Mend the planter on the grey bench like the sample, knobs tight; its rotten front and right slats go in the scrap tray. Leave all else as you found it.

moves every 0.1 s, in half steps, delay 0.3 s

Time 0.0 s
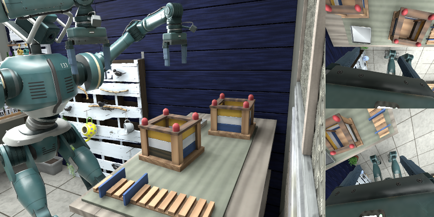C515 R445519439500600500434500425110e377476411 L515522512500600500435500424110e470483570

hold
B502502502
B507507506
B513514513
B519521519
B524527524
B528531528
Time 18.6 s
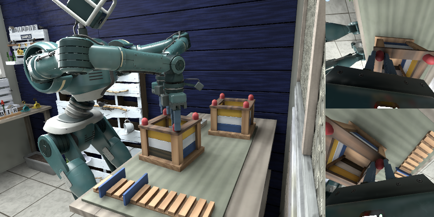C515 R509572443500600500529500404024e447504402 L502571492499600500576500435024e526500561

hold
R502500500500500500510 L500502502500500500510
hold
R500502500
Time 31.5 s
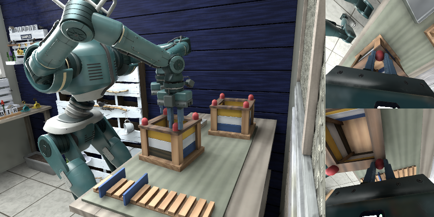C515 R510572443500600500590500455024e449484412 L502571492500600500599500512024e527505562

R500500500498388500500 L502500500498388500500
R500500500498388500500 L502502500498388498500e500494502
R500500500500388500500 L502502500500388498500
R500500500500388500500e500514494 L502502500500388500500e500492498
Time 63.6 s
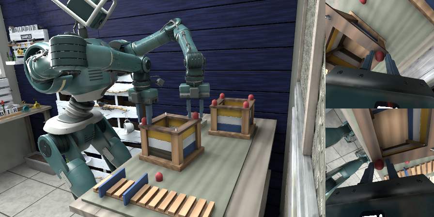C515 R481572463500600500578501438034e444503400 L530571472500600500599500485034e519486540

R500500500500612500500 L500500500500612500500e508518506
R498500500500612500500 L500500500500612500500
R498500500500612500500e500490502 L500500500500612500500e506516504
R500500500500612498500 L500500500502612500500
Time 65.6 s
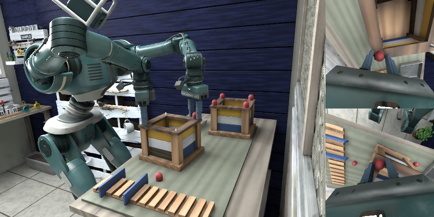C515 R481572463500600500508500600034e444493403 L531571472500600500458500591034e525502545

R500500500500612500500e500482508 L500500500502614500500e500506500
R500500500500612500500 L500500500502612500500
R500500500500610498500 L500498498500610500500
R500500500500598500500 L500500500500598500500e502506504
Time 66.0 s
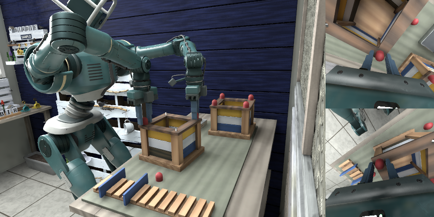C515 R481572463500600500579500561034e444490404 L531571472500600499539501592034e526505546

R500500500502580500500 L500500500500580500500
R500498500500546500500 L500500500500546502500
R498498500500516500500 L500500500500516500500
hold
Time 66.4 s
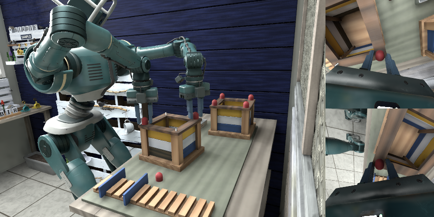C515 R481572463500600500599500486034e444486406 L531571472500600499593500537034e526506546

R500500500
hold
R500500500500500500482 L500500500500500500482
R500500500
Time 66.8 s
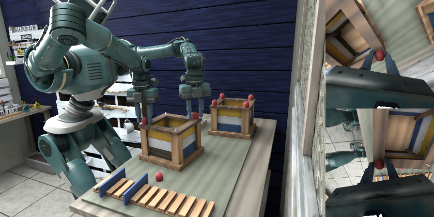C515 R481572463500600500594500466034e444485406 L531571472500600499599500517034e526507546

hold
hold
hold
L498500500500500502491
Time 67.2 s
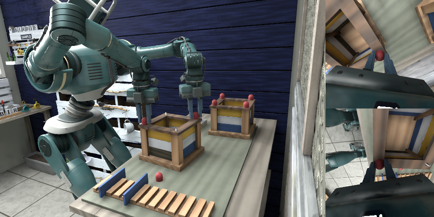C515 R481572463500600500594500466024e444485406 L531571472500600499599500517024e526507546

R500500500500482500491 L498500500500482502500
R500500500500452500500 L498500500500452500500e498492498
R500500500500424500500 L498500500500422500500
R500500500500402500500e502512498 L498500500500402500500
R502500500498390500500 L498500500500392500500
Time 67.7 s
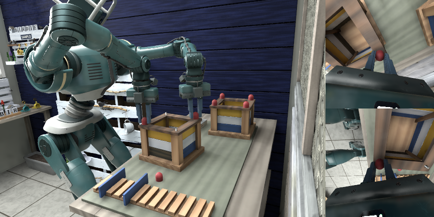C515 R481572463500600500597500475024e444485406 L531571472500600499596500527024e526507546

R500500500498388500500 L498500500498388500500e498486498
R500500500500388500500 L498500500498386500500
R500500500500388500500 L498500500498386500500
R500500500500388500500 L498500500498388500500e498490498
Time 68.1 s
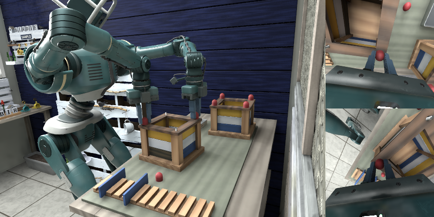C515 R481572463500600500589500546024e444488405 L531571472500600500555500584024e526505546

R500500500498388500500 L500500500498388500500
R500500500498388500500e502508498 L500500500498388500500
R502500500500388500500 L500500500498388500500
R500500500498386500500 L500500500498388498500e496484498
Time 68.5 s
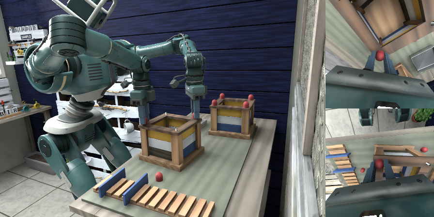C515 R481572464500600500525500597024e444492403 L531571472501600500474500597024e525503545

R500500500498386500500 L500500500498386498500
R500500500500388500500e500508498 L500500502500386498500
R502502500500388500500 L500500502500388498500
R502502500498388500500 L500500502498388498500e498488498
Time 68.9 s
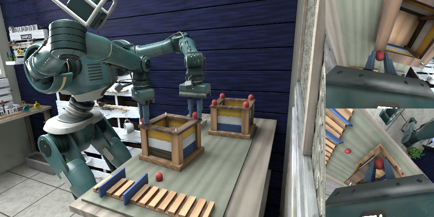C515 R481572464500600500445500584024e444495402 L531571472500600500411500546024e525501544

R502502498500388500500 L500500502500388498500
R502502498500388500500 L500500502500388498500e494480494
R502502500500388500500 L500500502500388498500
R502502500500388500500e500504498 L500500502500388498500
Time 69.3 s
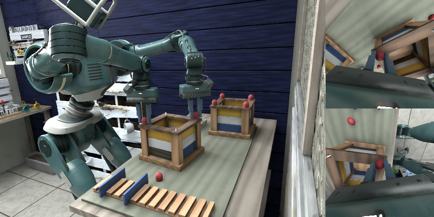C515 R481572464500600500401500516024e444497401 L531571472500600500406500465024e524499544

R502502500500386500500 L500500502500386500500
R502502500498388500500 L500502502500388500500e494484494
R502502500500388498500 L500502502500388498500
R502502500500388500500 L500502502500388498500e490478492
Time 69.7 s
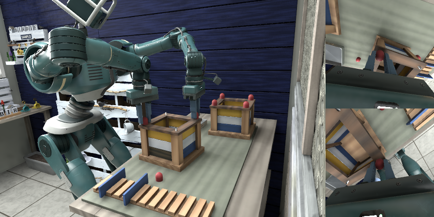C515 R481572464500600500422500437024e444499401 L531571472500600500463500407024e523495543

R502502500498388500500 L500502502500388500500
R502502500500388500500e500504498 L500502502500388500500e490480492
R502502500500386500500 L500502502500386498500
R502502500500396498500 L500502502500394498500
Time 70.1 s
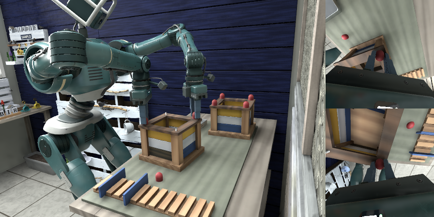C515 R481572464500600500483500401024e444501400 L531571472500600500535500406024e522492542

R502502500500410500500 L500502502500408498500e490480494
R502502500498436500500 L500502502500436498500
R502502500500470498500 L500502504500470498500
hold
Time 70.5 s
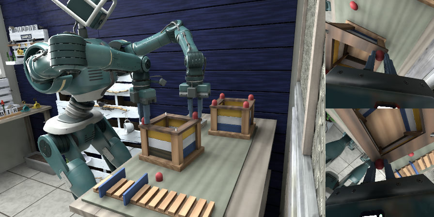C515 R481572464500600501566501425024e444502400 L530571472499600500595501469024e520488540

hold
R502502500498500500511 L500502502500502500511
hold
hold
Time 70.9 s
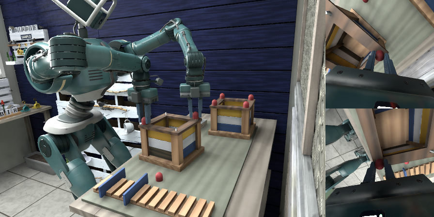C515 R481572464500600501581501441024e444503400 L530571471500600499599500490024e519486539

hold
R500500500502506500500 L502498500500506498500
R500500500502532500500 L500500500500532500500
R500500500500564500500e498492498 L500500500502564500500
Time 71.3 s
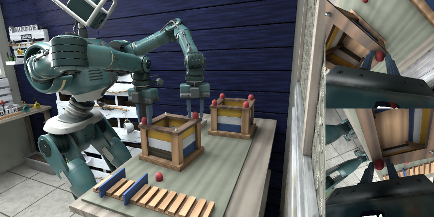C515 R481572464500600500581500441035e444503400 L530571472499600499599500489035e519486540

R500500500500588500500 L500500500502588500500
R500500500500604500500 L500500500500604502500e508516508
R498500500500612500500 L500502500500610502500
R500500500500612500500e500488502 L500500500500612500500
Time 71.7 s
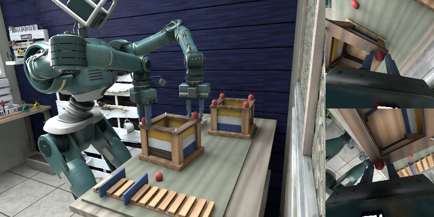C515 R481572463500600500558500418035e444502400 L531571472500600500591500458035e520487540

R500500500500612500500 L500500500500612500500
R500500500500612500500 L500500500502612500500e506516504
R500500500500612500500 L500502500502612500500
R500500500500612498500e498488502 L500500498502612502500e506516504
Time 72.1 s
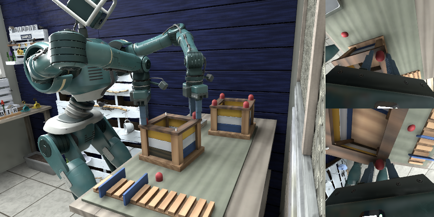C515 R481572463500600500480500402035e444501400 L531571472500600500532500405035e522491542

R500500500500612498500 L500500500502612502500
R500500500502612500500 L500500500500612500500e504512504
R500500500502614500500 L498502500500614500500
R500500500500612500500e500490502 L500498500500612500500
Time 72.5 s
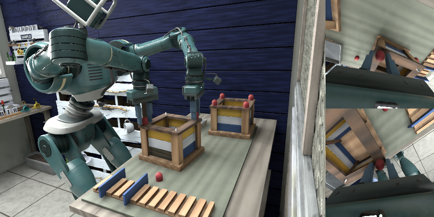C515 R481572463500600500414500449035e444499401 L531571472500600500451500413035e523495543

R500500500500612500500 L500500500502612502500
R500500500500612500500e500486504 L500500500502612502500e502510500
R500500500500612500500 L500500500500612500500
R500500500500612500500 L500500500500612500500
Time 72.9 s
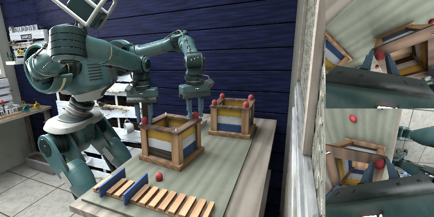C515 R481572463500600500404500529035e444497401 L531571472500600500403500478035e524498544

R500500500500614498500e500486504 L500502500502614500500e502510502
R500500500500612498500 L500500498502614500500
R500500500502612500500 L500500500500612500500e502506502
R500502500502612500500 L500500500500612502500
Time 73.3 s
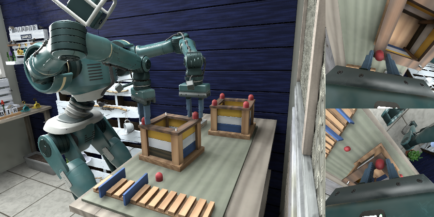C515 R481572463500600500457500590035e444495402 L531571472500600500418500557035e525501545

R500500500500612500500e500482508 L500500500500612500500
R500500500500612500500 L500500500500612500500
R500500500500614500500 L500500500502612500500e500504498
R500500500500612500500 L500500500502612500500
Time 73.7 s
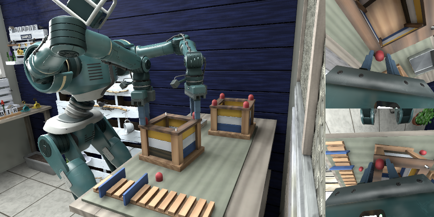C515 R481572463500600500538500592035e444493403 L531571472500600500488500599035e525503545

R500500500500612500500 L500500498500612500500
R500500500500610500500e500482508 L500500500500610502500e502508502
R500500500500598500500 L500500500500598500500
R500500500500580500500 L500500500500580500500
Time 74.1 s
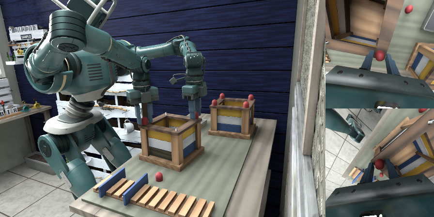C515 R481572463500600500594500534035e444489404 L531571472500600500565500576035e526505546

R500498500502546500500 L500500500502548500500
L500498500
R500498500500502500500 L500498500500502500500
hold
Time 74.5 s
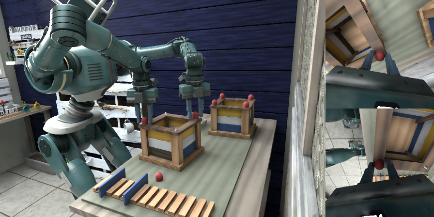C515 R481572463500600500596500473035e444486406 L531571472500600499597500524035e526507546

L500500500
R500500500500500500481 L500500500500500500481
hold
hold
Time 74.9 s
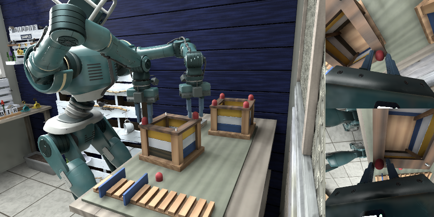C515 R481572463500600500594500466035e444486406 L531571472500600500599500517035e526507546

hold
R500500500500494500500 L498500500500494500500
R500500500500468500500 L498500500500468500500e498490500
R500500500500438500500 L498500500500436500500
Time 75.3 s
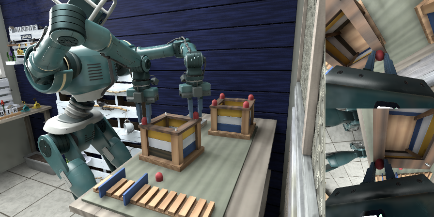C515 R481572463500600500594500466024e444486406 L531571472500600500599500517024e526507546

R500500500500412500500e502510494 L498500500500410500500
R502500500500396500500 L500500500498396500500
R500500500500388500500 L500500500498388500500
R500500500500388500500 L500500500500386498500e498492498
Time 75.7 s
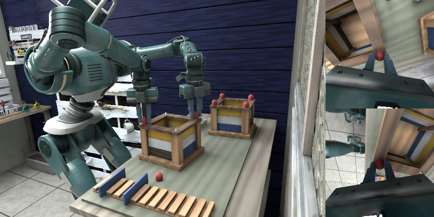C515 R481572463499600500600501497024e444487405 L531571472500600500588500547024e526506546

R500500500500388500500 L498500500500388500500
R500500500500388500500e500510496 L498502500498388500500e498488498
R500500500500386500500 L500502500500388498500
R500500500500386500500 L500502500500388498500
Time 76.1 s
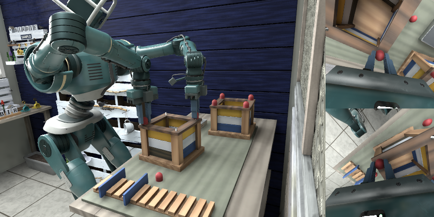C515 R481572464500600500571500571024e444490404 L531571472500600500526500597024e526504546

R502502500500388500500 L500502500498386500500e498490500
R502500498500388500500 L500502500498388500500
R500500500500388500500e500506498 L500502500500388500500
R500500500500388498500 L500502500500388500500
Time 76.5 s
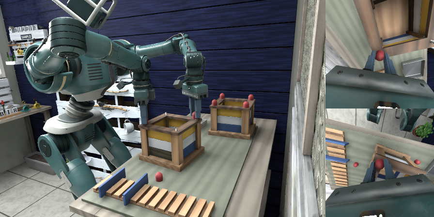C515 R481572464500600500494500600024e444493402 L531571472501600500446500584024e525502545

R500500500498388498500 L500502500498386498500e496484498
R500500500498388500500 L500502500498386498500
R500500500500388502500 L500502502500388500500
R500502500500388502500e500508496 L500502500500388500500e496490496
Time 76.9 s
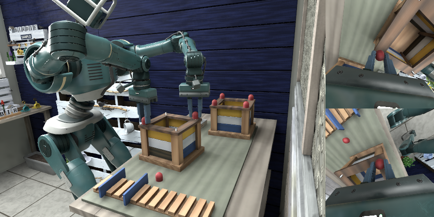C515 R481572464500600500422500563024e444495402 L531571472500600500401500516024e525500544

R500500498500388500500 L500502500500388500500e494482494
R500500500500386500500 L500502500498388500500
R500500500500388500500 L500502502498388500500
R502500500498388500500e500506500 L500502502500388500500e496484496
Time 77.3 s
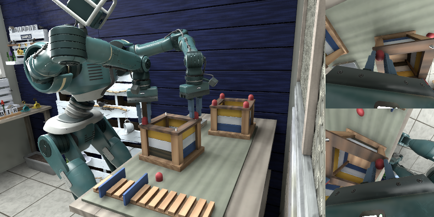C515 R481572464500600500401500485024e444498401 L531570472500600501422501438024e524497544

R500500500498388500500 L500502502500388500500
R500500500500388500500 L500502502500388498500e492480492
R500500500500388500500 L500502502500388500500
R500500500500388500500e500504500 L500502502500388500500e490480490
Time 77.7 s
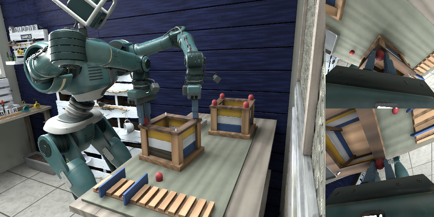C515 R481572464500600500445500417024e444500400 L530570472499600500493500400024e523494543

R502500500498388500500 L500502502500388500500
R500500500498388500500 L500502502500388500500
R500500500500402500500 L500502502502402500500e490480490
R500500500500420500500 L500502502502420500500
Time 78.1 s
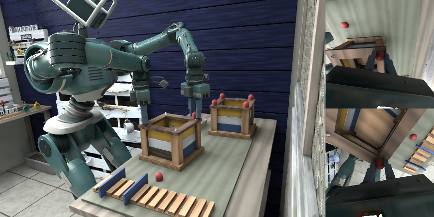C515 R481572463500600500525500403024e444501400 L530570472500600499569500428024e521490542

R500500500500454500500 L500502502502452498500
hold
R502500500500498500500
hold
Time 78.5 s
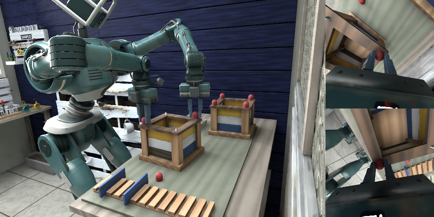C515 R481572463500600500576500435024e444503399 L530570472499600499598500481024e519486540

hold
R500496500 L500498502
R500492500 L500494502
hold
hold
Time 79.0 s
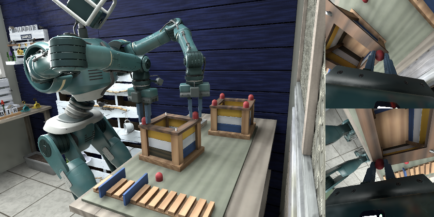C515 R481572463500600500581500441024e444503399 L530570472500600499599500490024e519486540

hold
hold
hold
R500492500500502500500 L500488502500504500500
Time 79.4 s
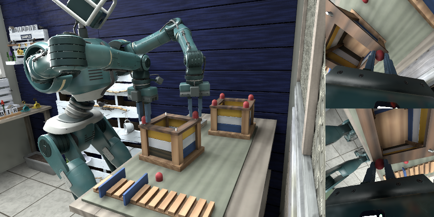C515 R481571463500600500580500441024e444503399 L530570472500600500599500490024e519485540

R500482498500508500500 L502480506500510500500
R498476492500530500500 L502474518500532500500
R496478486500556500500e486480496 L502476530500556502500
R494486482500580500500e482480492 L502486542502582502500e510500546
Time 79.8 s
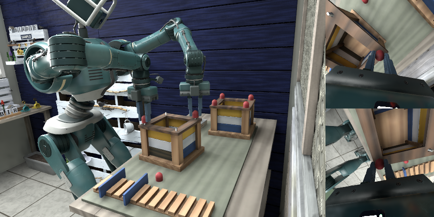C515 R481570463500600501580500440024e443502399 L531569472500600500599500488024e519485540

R494494478500598500500e480486490 L504494550502600500500e512504552
R492500474500606500500e478490488 L504498554500606500500e512510558
R492500474500608500500e476492488 L504500554500608502500e512514560
R494500476500608500500e478492488 L504502554502608502500e510516558
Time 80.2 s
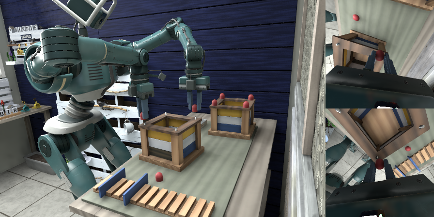C515 R480566460500600500544500410024e440499398 L531565479500600500582500443024e520484547

R494500476500610500500e478492488 L504506554502608502500e508518556
R492500474502610500500e476492488 L504522552502610502500e506524552
R492500474502608500500e474492488 L504544546502610500500e508534542
R492502474500608500500e478494490 L502570530500610500500e512544522
